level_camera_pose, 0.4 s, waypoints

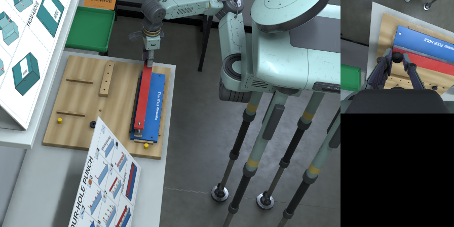R 51 1365 1384, 0 100 0, 21 0 -98, 26. Base. Camera 2311, 8 77 63, 100 -10 0
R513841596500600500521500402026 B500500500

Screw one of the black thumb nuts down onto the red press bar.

R513841596500600500500500400020
